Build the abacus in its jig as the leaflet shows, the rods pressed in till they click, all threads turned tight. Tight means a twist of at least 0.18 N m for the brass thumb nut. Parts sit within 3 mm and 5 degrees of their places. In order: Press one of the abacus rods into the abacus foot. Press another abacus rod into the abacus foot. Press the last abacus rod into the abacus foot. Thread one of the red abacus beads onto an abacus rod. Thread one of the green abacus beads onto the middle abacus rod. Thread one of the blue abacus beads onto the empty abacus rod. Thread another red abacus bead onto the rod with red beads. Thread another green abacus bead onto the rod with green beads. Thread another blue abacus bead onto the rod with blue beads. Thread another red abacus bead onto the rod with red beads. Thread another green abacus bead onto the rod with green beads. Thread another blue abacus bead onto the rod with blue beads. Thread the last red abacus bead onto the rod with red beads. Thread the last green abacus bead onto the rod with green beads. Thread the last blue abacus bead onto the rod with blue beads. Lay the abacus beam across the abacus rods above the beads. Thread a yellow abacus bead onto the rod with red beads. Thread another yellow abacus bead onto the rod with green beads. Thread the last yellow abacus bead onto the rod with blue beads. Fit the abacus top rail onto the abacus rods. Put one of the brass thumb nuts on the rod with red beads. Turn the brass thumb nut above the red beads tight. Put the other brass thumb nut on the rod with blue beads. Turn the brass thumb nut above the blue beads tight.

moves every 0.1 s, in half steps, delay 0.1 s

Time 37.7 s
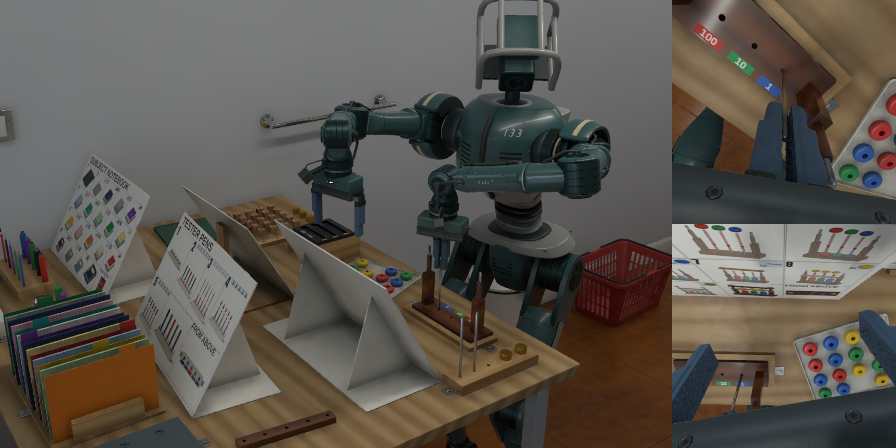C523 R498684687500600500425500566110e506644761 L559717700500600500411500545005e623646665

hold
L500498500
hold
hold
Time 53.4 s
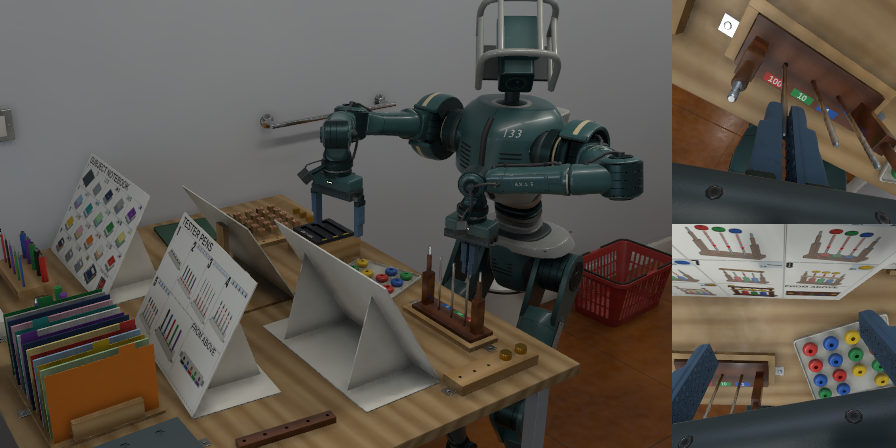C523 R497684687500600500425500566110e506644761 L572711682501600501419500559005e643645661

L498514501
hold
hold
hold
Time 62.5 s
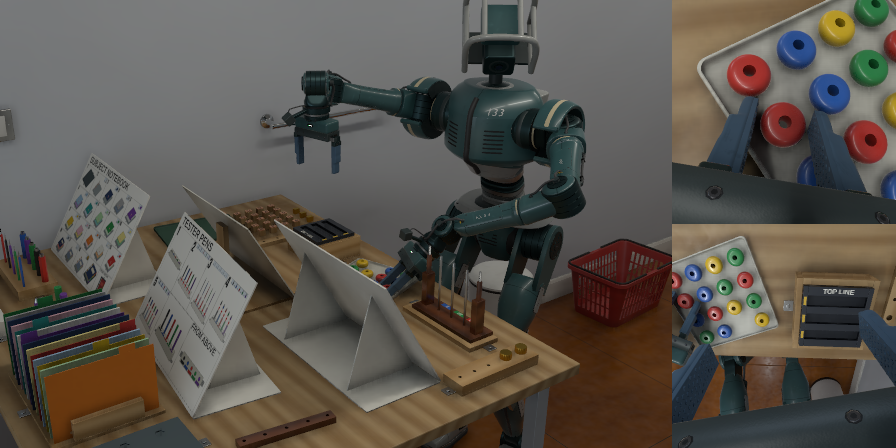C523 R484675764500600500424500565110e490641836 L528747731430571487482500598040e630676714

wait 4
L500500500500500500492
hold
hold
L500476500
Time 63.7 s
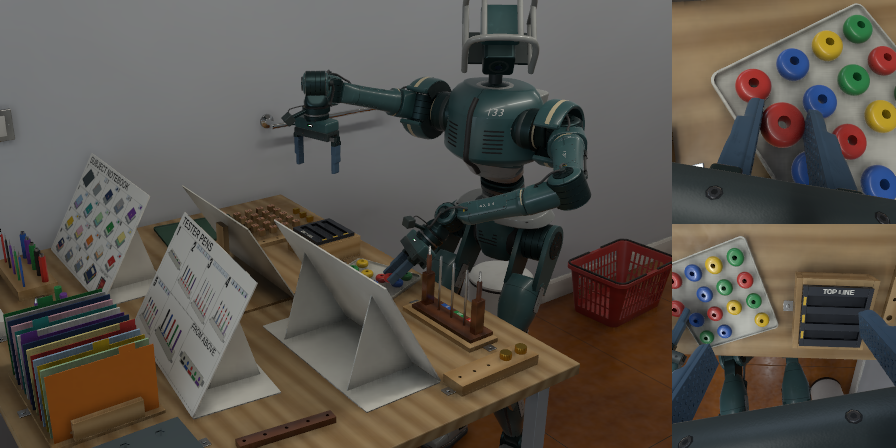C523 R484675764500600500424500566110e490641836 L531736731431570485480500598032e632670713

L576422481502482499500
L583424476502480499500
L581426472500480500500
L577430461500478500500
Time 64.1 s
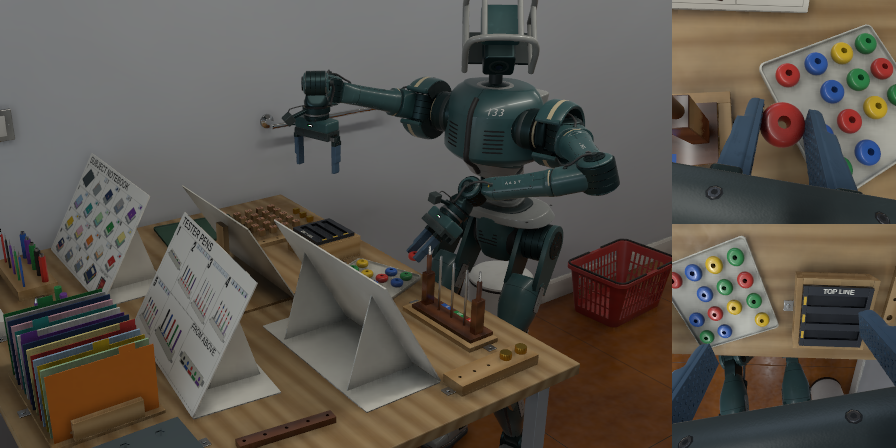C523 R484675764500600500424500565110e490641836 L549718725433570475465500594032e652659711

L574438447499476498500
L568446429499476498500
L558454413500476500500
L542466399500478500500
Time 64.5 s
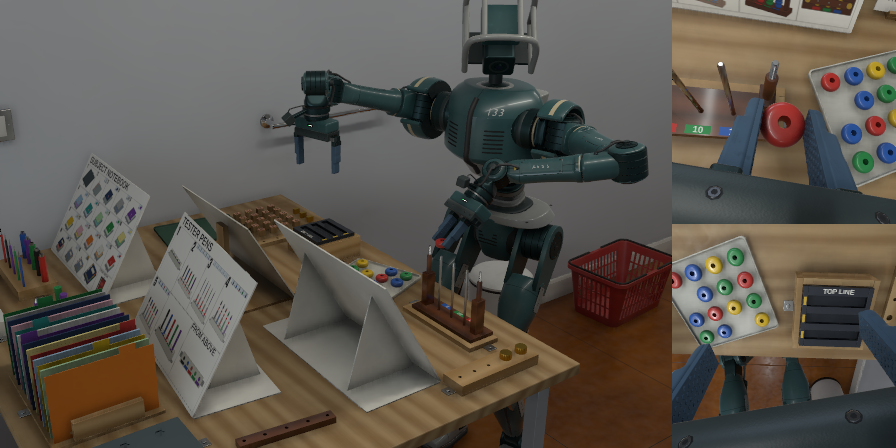C523 R484675764500600500424500566110e490641836 L561707714438571466452500588032e665655713

L530478391500478500500
L524484391500480500500
L522486396500480500500e512490504
L517488413500484500500
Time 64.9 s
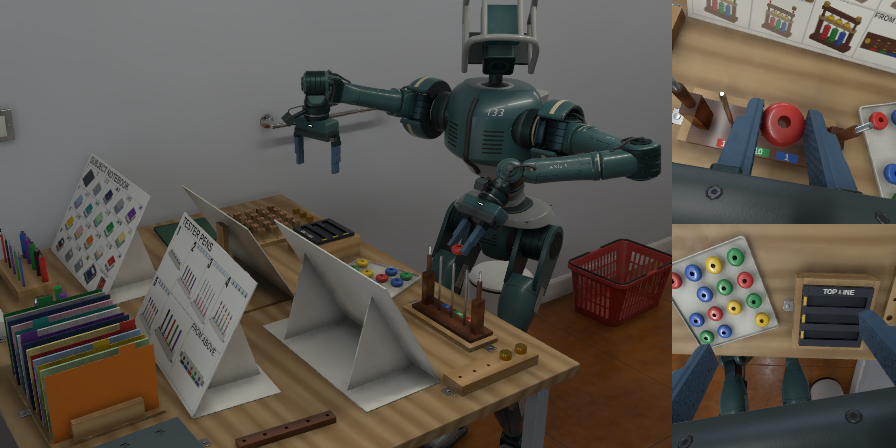C523 R484675764500600500424500565110e490641836 L568702690444571457438500578032e673653716

L515492435500488500500
L509494465
hold
L499498498
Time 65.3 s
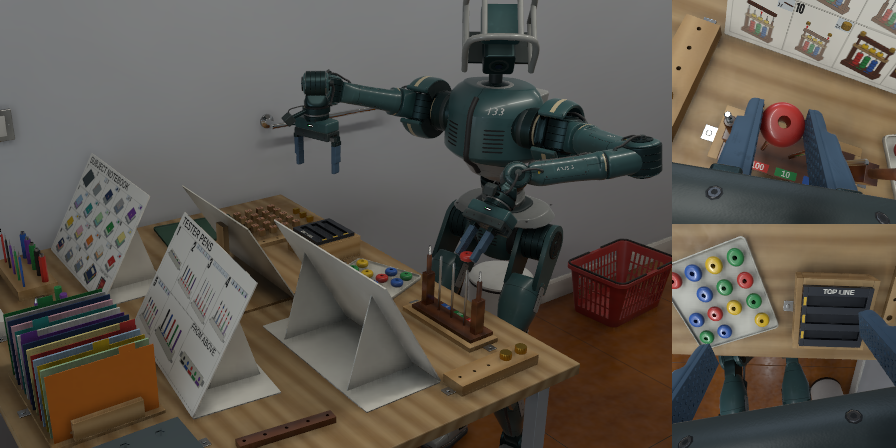C523 R484675764500600500424500566110e490641836 L570701681447571454434500575032e674653716

hold
L500502500
L500510500
L502518499
L502522499
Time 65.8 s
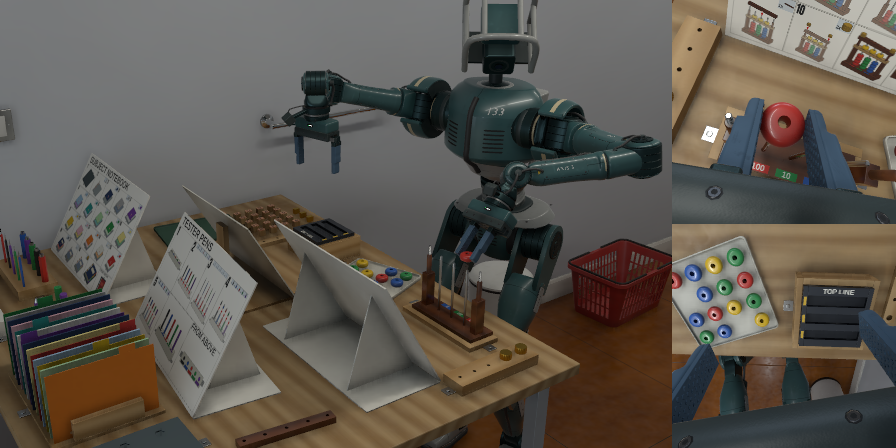C523 R484675764500600500424500566110e490641836 L570702681447571454434500575032e673653716

L502524499498498501500
L501522502
L501522502
L500524500
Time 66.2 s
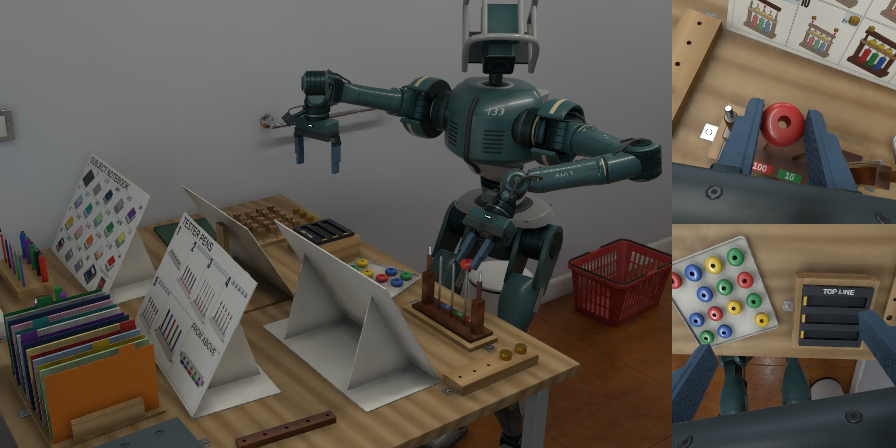C523 R484675764500600500424500566110e490641836 L571706681447570453433500575032e673655716

L499526498
L499538498
L500554500
L500566500
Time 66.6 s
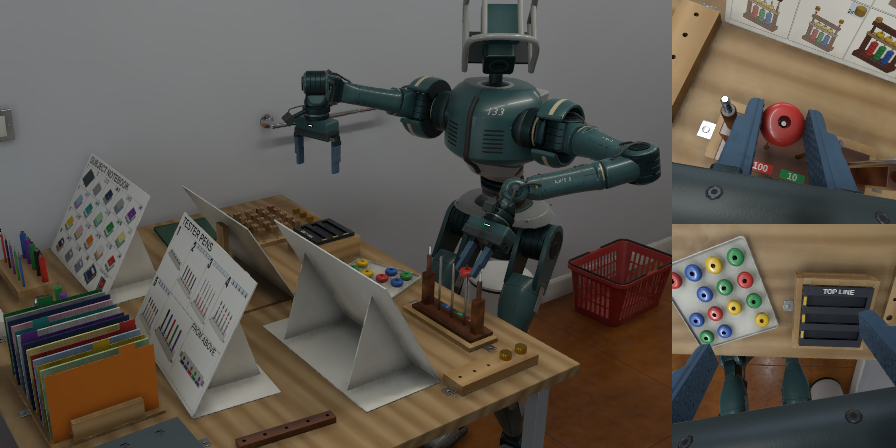C523 R484675764500600500424500565110e490641836 L571714681447570453433500575032e672658715

L499572498
L499576498
L499576498
L500570500
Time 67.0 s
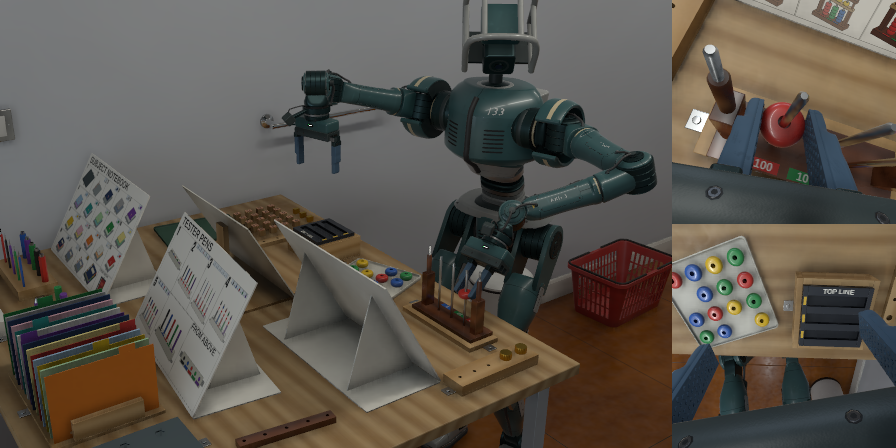C523 R484675764500600500424500565110e490641836 L571729681447570453434500575032e669664714

L502560499
L500550500
L499538498500500500510
L499520498500500500503
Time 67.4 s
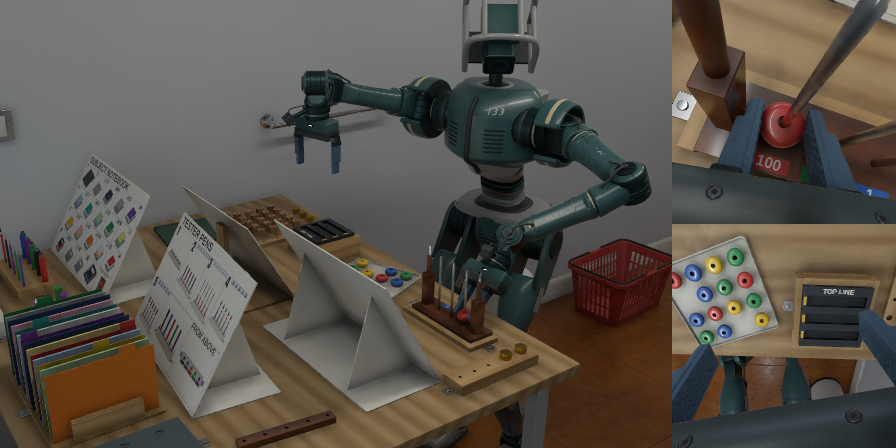C523 R484675764500600500424500565110e490641836 L571741681447570453434500575033e667669714

hold
hold
hold
hold
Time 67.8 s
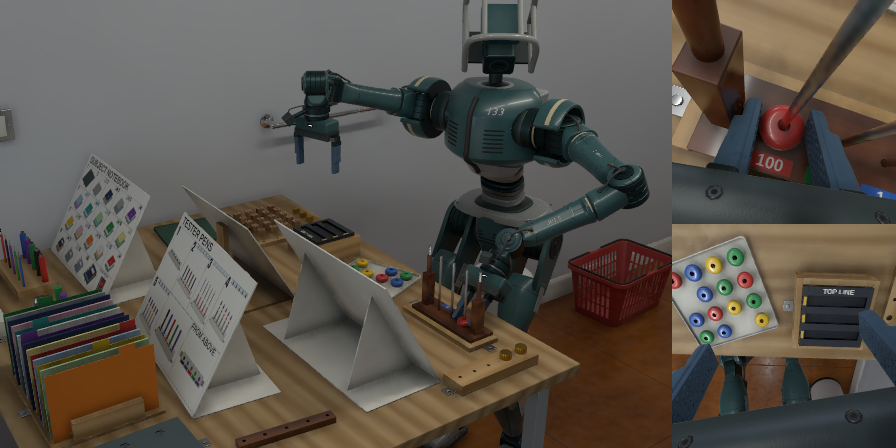C523 R484675764500600500424500565110e490641836 L571743681447570453434500575035e667670714

hold
hold
L514490514
L528480530
L536468551500502500500
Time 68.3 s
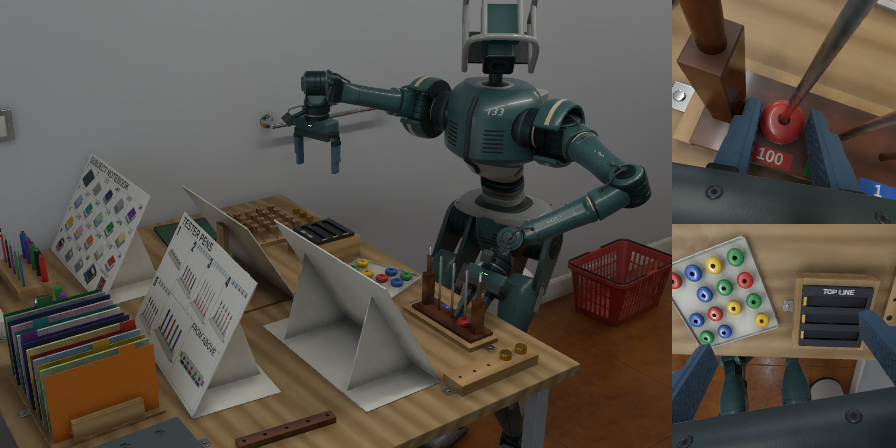C523 R484675764500600500424500566110e490641836 L573740684447570453434500575035e670669715

L528460566500508500500e543480514
L504456582500514500500e526476507
L480456590500520500505e504484501
L462460595501522497500
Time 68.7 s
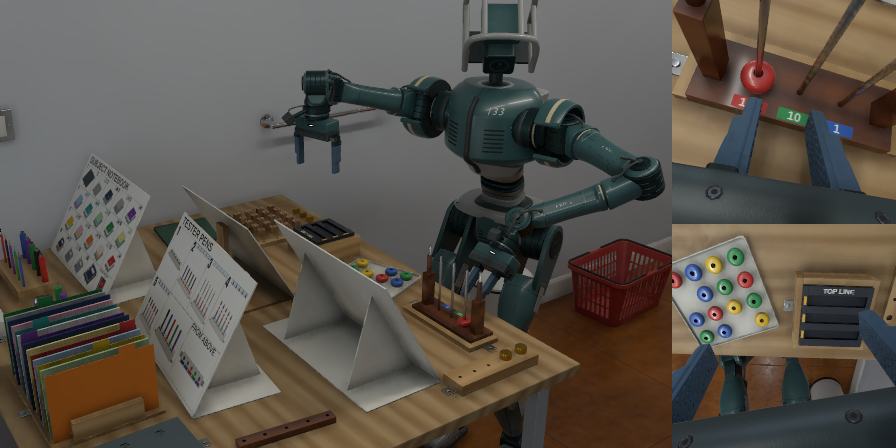C523 R484675764500600500424500565110e490641836 L576733697444570456439500579035e676666717

L456466595501524497500
L450478595500524500500
L446490592500522500500
L439502590500522500500
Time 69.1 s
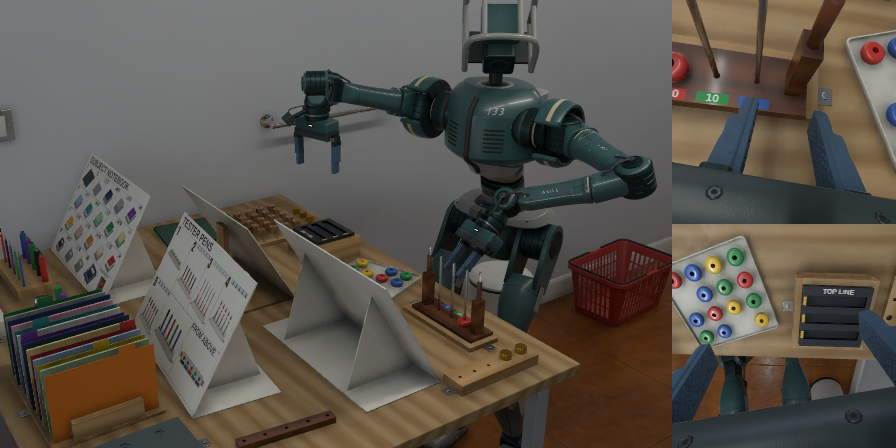C523 R484675764500600500424500566110e490641836 L566727716438571466453501588040e671664715

L437510589500524500500
L437524585500522500500
L437534583500522500500
L439540578500520500500
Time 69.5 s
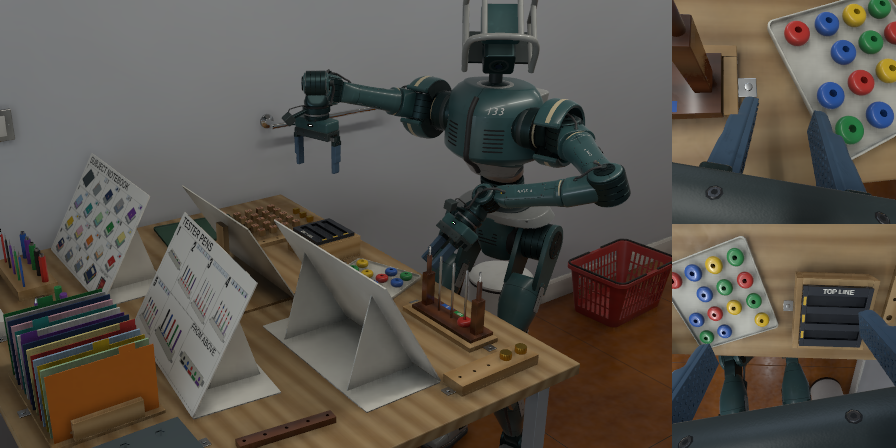C523 R484675764500600500424500566110e490641836 L553730734433571476467501594040e655668712

L445542571503520501500e422528507
L454536560503516501500
L466526542500512500500
L483514523
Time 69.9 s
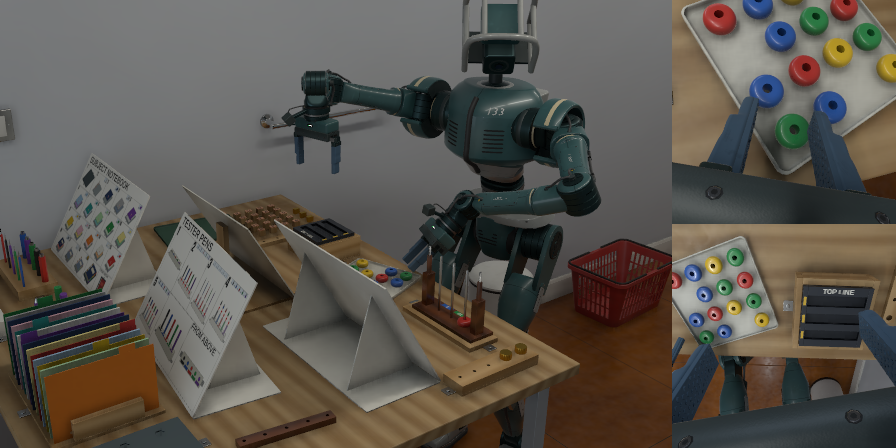C523 R484675764500600500424500566110e490641836 L542738748431571485479500598040e638674713

L495506508
hold
hold
L500514500
L501530502
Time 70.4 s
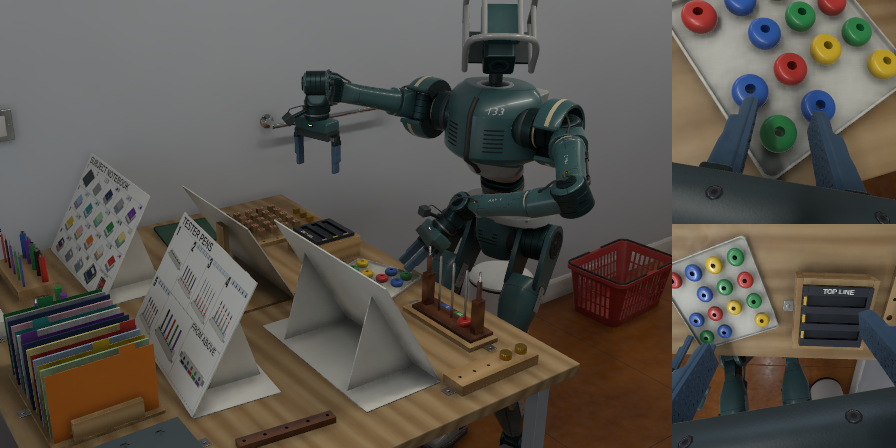C523 R484675764500600500424500565110e490641836 L541739750431571486481500598040e635676713

L501540502
L500534500
L500522500
hold
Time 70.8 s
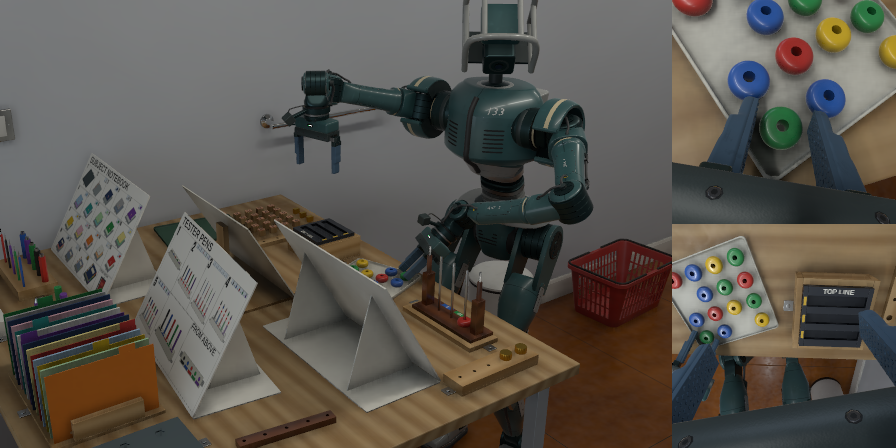C523 R484675764500600500424500565110e490641836 L541746750431571486481500598040e635680714

hold
L500500500500502500485
hold
hold
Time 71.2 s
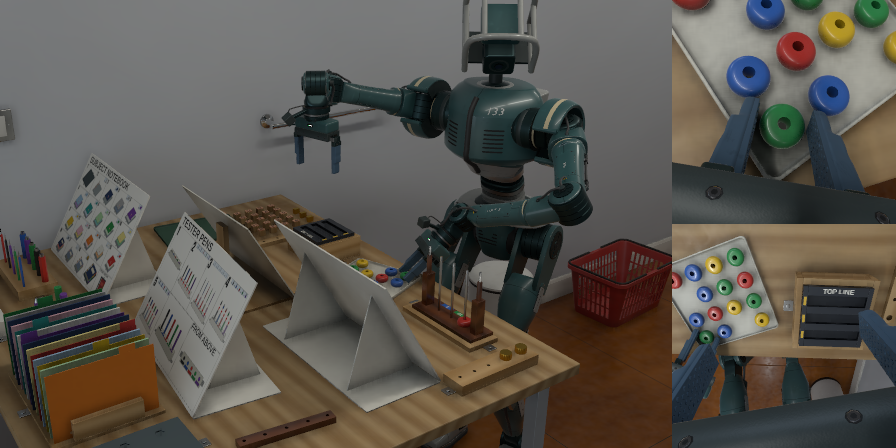C523 R484675764500600500424500565110e490641836 L541747750431571487482500598034e635681715

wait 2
L502500499500500500492
hold
L500500500
hold
